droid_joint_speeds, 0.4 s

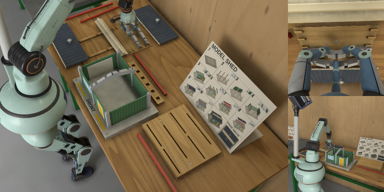R joints -17 40 84 -4 45 -40, 553 166 40, 6 0 -100, 52 86 3, 41, tips 0 -28 147, 25 14 147, -25 14 147. Torso joints 285. Base. Camera -35 -1023 1218, 30 51 -81, 87 -50 0

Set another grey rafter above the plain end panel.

[0.00, 0.04, 0.00, 0.00, -0.04, 0.00, 0.71, 0.000, 0.000, 0.000, 0.000, 0.000, 0.000, 0.000, 0.000, 0.000, 0.000, 0.000, 0.000, 0.000]
